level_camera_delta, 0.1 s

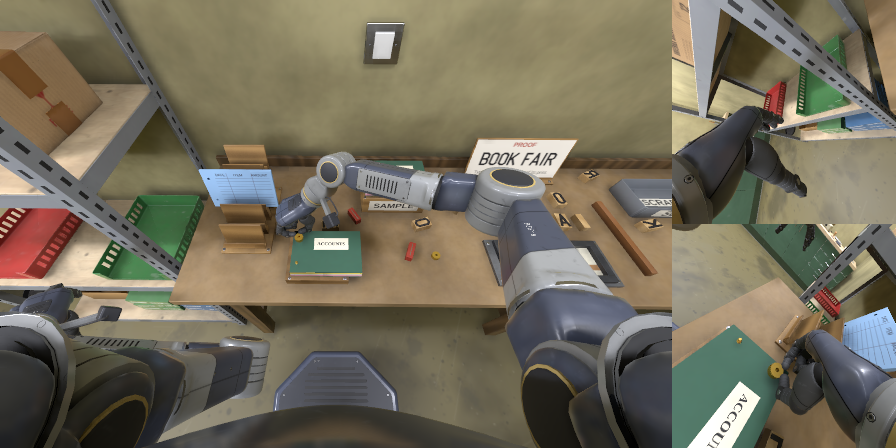R -107 574 349, 0 100 0, -99 0 -16, 0, tips 14 33 107, 19 54 108, 7 44 70, -9 39 63, -22 40 57. L -542 543 122, -34 94 -7, 51 13 -85, 96, tips 15 12 123, 21 -106 124, 4 -106 125, -13 -107 122, -28 -104 102. Base. Head 0 56. Camera 627, 0 83 56, 100 0 0

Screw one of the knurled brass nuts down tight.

R499500495500500500501t506499499i499501499m500500500r500500500l500500500 L500500499500500500500 B500500500
